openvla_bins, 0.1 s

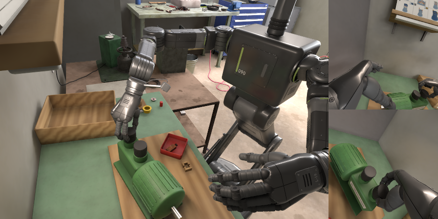R -120 80 694, -5 79 60, -48 51 -71, 36, tips 15 21 124, 24 72 125, 7 72 126, -10 43 56, -22 42 51. L 132 115 392, -67 13 73, 70 -22 68, 96, tips 15 12 123, 21 -106 124, 4 -106 125, -13 -107 122, -28 -104 102. Base. Camera 670, 6 -80 -60

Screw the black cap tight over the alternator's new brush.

128 128 128 127 160 154 55 128 129 127 128 127 128 128 128 128 128 128 128 128 128 128 128 128 128 128 128 128 255 128 128 128 128 128 128 128 128 128 128 128 128 128 128 128 128 128 128
